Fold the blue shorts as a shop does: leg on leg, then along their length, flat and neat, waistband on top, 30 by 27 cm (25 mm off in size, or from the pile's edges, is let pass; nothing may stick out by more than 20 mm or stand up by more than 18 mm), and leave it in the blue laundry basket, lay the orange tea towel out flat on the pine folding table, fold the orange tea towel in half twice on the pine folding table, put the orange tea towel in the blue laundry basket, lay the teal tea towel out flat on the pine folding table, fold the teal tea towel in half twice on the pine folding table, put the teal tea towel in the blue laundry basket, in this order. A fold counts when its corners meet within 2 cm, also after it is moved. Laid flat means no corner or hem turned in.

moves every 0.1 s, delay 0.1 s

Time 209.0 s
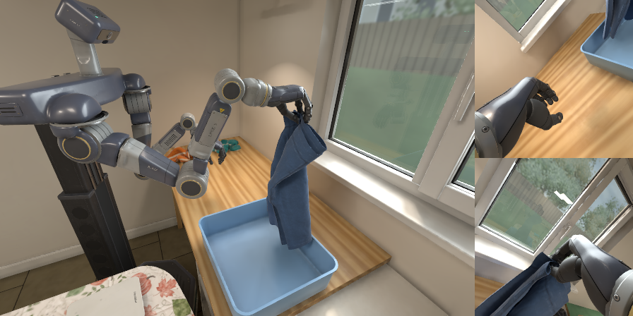C527 R544545401558580516577440522000t514537625i522551626m505552627r487547622l472549609e465590388 L472628487502600500401502490026t515473625i521433625m504433625r487433622l472430609e393630471

R492480502501499496500 L494495531500513497500e519497497
R493481502501500497500 L494496528500513497500e524496495
R493482503501500497500 L495496526500511497500e528495497
R494484503501499497500 L496496523501509497500e527495500
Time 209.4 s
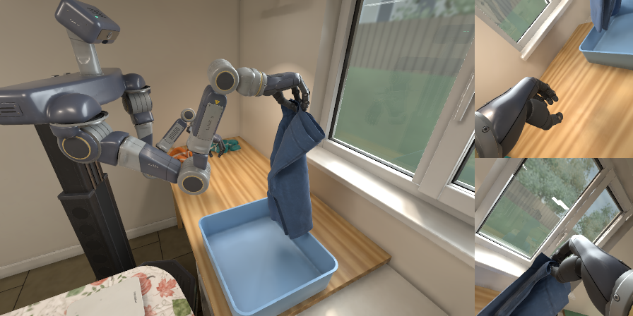C527 R541536401562576518573435521000t514537625i522551626m505552627r487547622l472549609e467586388 L470626500506600498401506509026t515473625i521433625m504433625r487433622l472430609e403629469

R495487502501499497500 L496497518501508497500
R496492500 L497498510500505499500
hold
L499500500
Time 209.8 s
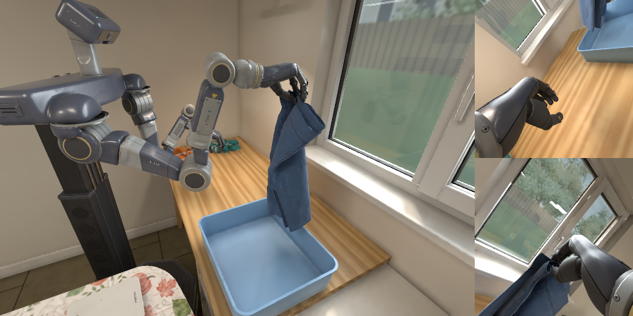C527 R540532402564574519571433522000t514537625i522551626m505552627r487547622l472549609e467585388 L470625507509600498402509518026t515473625i521433625m504433625r487433622l472430609e409627470

hold
hold
hold
hold
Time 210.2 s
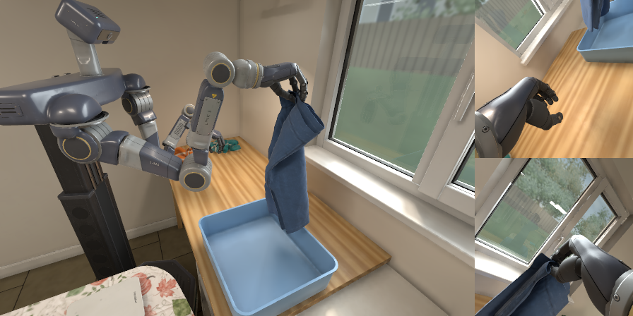C527 R540532402564574519571433521000t514537625i522551626m505552627r487547622l472549609e467585388 L470625507508600498402509518026t515473625i521433625m504433625r487433622l472430609e409627470

B500500502
B499500509
B498500522
B497500535
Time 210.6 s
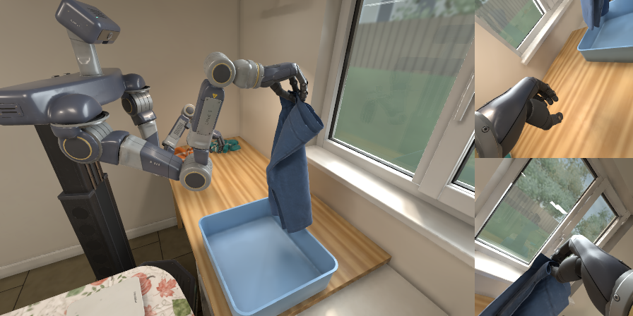C527 R541533405564574520571433523000t514537625i522551626m505552627r487547622l472549609e468585391 L468625508508600498402509516026t515473625i521433625m504433625r487433622l472430609e408627471

B496500546
B495501556
B495501564
B494500569
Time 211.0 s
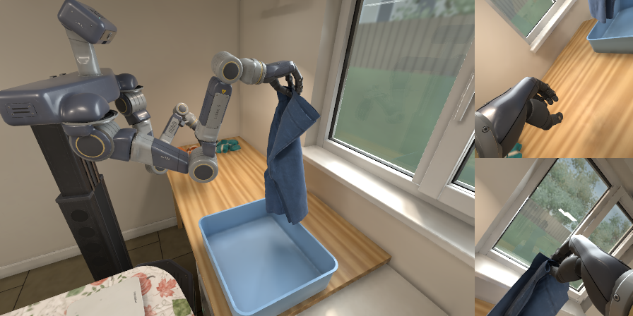C527 R541533431560574530566433533000t514537624i522551626m505552626r487547622l472549609e472585408 L454625522509600500400509501026t515473625i521433625m504433625r487433622l472430609e399627476

R498498501 B494500573
B493501574
B494501573
B494500570
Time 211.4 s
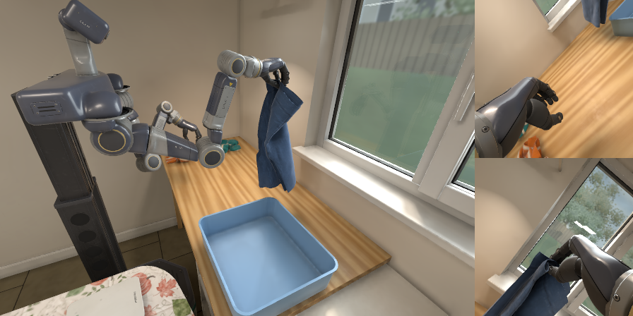C527 R535532469552574542557433547000t514537625i522551626m505551626r487547622l472549609e473585430 L429625538508600502403509479026t515473625i521433625m504433625r487433622l472430609e386627481

B494500565
B495500557
B496500547
B497500536
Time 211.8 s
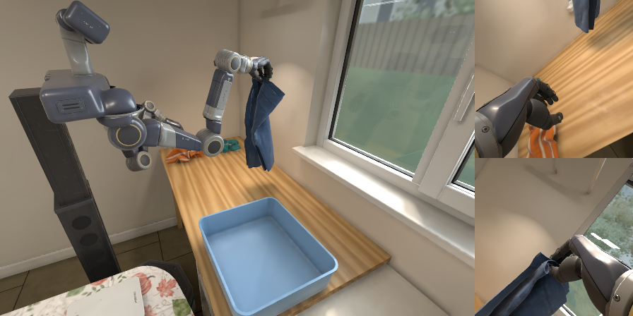C527 R523532499543574551547433557000t514537625i522552626m505551626r487547622l472549609e470585448 L406625546508600503409509460026t515473625i521433625m504433625r487433622l472430609e375627482

B498501525
B499501512
hold
hold
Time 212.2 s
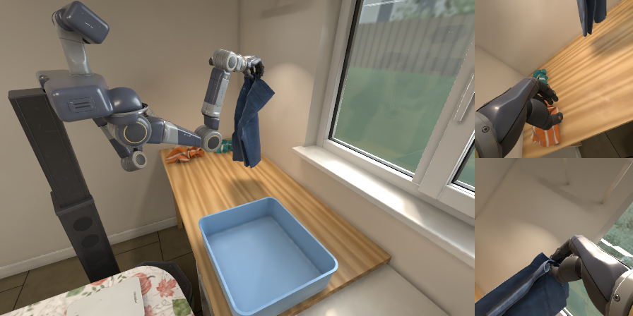C527 R517532508540574554543433560000t515537625i522552626m505551626r487547622l472549609e468585453 L398625548508600504411509455026t515473625i521433625m504433625r487433622l472430609e372627482

hold
hold
hold
hold
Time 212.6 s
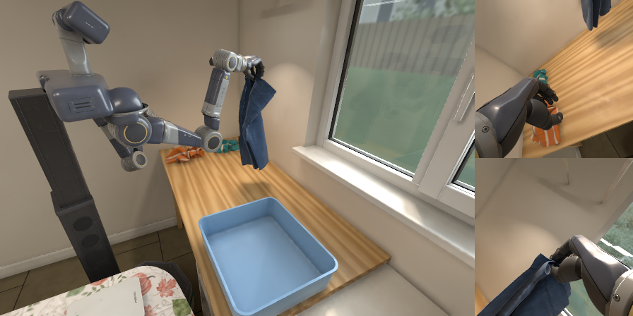C527 R518532508540574554544433560000t514537625i522552626m505551626r487547622l472549609e468585453 L398625548508600504411509455026t515473625i521433625m504433625r487433622l472430609e372627482

hold
hold
hold
hold
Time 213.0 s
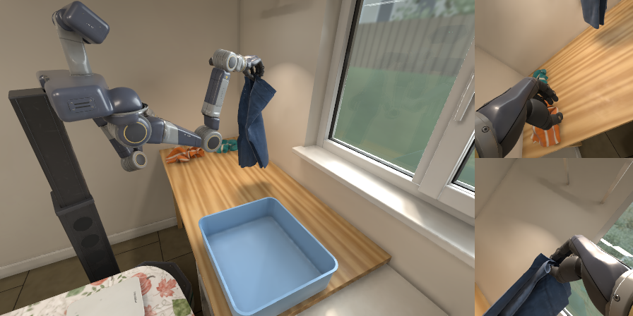C527 R518532508540574554543433560000t515537625i522552626m505551626r487547622l472549609e468585453 L398625548508600504411509455026t515473625i521433625m504433625r487433622l472430609e372627482

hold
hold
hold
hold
